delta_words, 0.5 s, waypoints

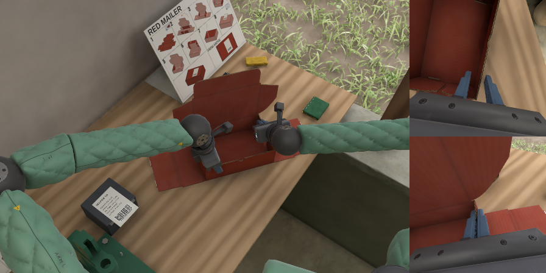R 186 1091 843, -24 60 77, 96 0 29, 2. L 33 1079 671, 30 95 7, 30 -3 -95, 30. Base. Camera 1149, 0 81 59, 100 0 0

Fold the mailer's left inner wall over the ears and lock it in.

R right 1 down 7 near 1 tipaway 1 close 2 L left 93 up 49 away 11 tipnear 11 ccw 27 tipright 7 close 30 B500500500
